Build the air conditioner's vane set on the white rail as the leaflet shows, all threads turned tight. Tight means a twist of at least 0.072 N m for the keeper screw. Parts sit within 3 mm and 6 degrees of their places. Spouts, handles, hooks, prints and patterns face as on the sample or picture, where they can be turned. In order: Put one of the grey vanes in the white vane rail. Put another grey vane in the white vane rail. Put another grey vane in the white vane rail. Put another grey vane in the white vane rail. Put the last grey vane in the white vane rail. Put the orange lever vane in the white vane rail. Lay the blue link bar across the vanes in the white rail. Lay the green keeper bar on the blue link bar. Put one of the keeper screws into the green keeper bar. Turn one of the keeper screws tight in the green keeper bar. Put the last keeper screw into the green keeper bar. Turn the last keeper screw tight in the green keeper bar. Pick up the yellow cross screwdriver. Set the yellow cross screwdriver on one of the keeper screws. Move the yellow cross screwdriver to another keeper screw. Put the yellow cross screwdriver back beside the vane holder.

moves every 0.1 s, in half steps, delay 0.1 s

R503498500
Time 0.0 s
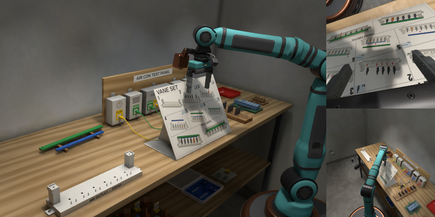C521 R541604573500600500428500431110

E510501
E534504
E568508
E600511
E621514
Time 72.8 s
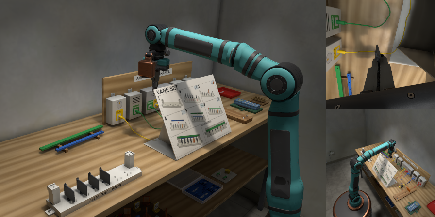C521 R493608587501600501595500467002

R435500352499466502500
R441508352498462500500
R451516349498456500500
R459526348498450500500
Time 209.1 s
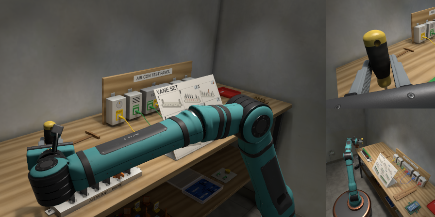C521 R424608449466506594594497534033

R502476501499490502500
R504460501499490502500
R510446508497492501500
R521442522496490498500
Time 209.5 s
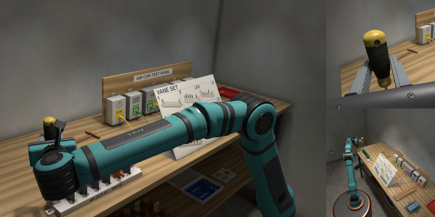C521 R424604449461506592592498539033

R543454547495484496500
R566472569494476495500
R581488585492470494500
R589496593491468495500
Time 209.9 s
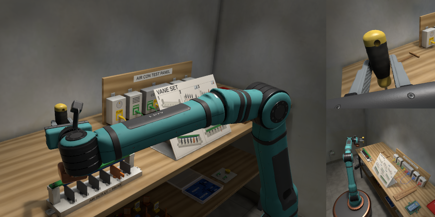C521 R432598458452510587587497549033

R590500595493468496500
R590500596495466497500
R590498594498466499500
R591496594500466500500
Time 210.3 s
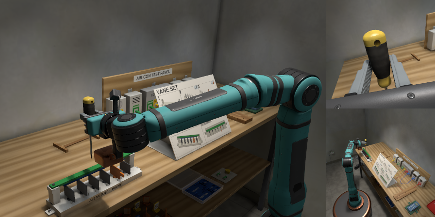C521 R447598475435514575575497566033

R591496593501466501500
R589494592504466504500
R587496588505468506500
R581500581506472505500
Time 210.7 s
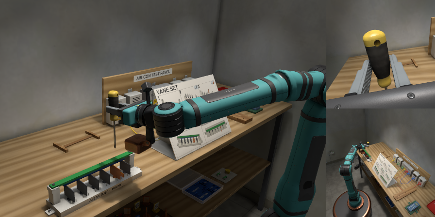C521 R463597492420511559559497581033

R564516563505480504500
R543532541504486502500
R519542521
R509538508501498502500
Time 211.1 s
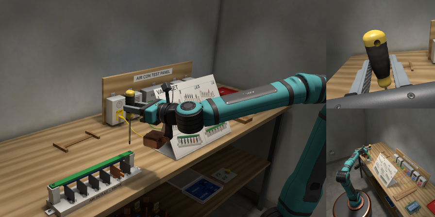C521 R473601503413508549549496587033

R504524503
R502510499
hold
hold
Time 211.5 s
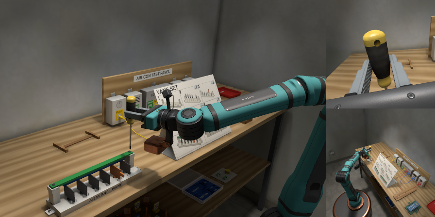C521 R474606504413507549548496587033

hold
R502502499
R502506499
R502510499
R502508499
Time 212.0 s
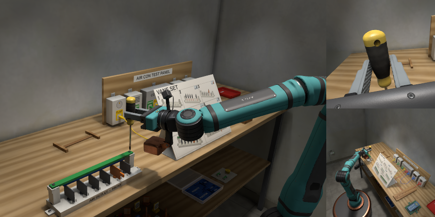C521 R473607504413507549548496587033

R502508499
R502506499
hold
hold
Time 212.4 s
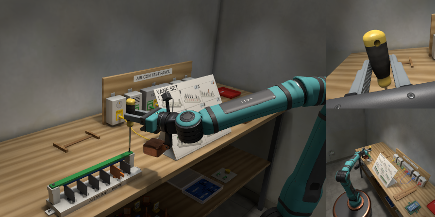C521 R473608504413507549548496587033

R503502501500504500500
R503502501500510500500
R503502501500520500500
R503502501499530498500
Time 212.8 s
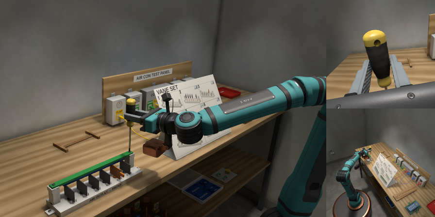C521 R474608504415506552552497586033

R503502501499538498500
R503502500500544500500
R504502499500546500500
R506502500499548501500
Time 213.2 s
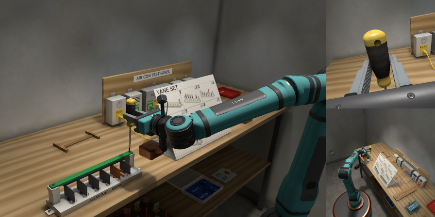C521 R474608504429507570570495571034

R506502500499548501500
R504500501499550502500
R504500501499550502500
R504500500499548502500
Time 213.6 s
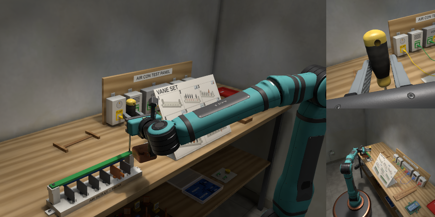C521 R474608505453507588588495547034

R506500501498544504500
R506500500498538504500
R504500499499534504500
R504500499499532502500
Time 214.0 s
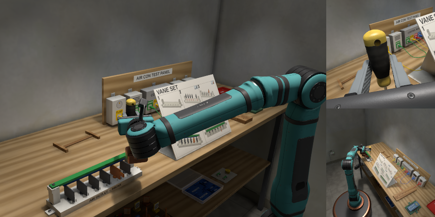C521 R475608505477507597597495524034

R504500501500532502500
R504500501500532502500
R504500500500526504500
R504500500500520504500
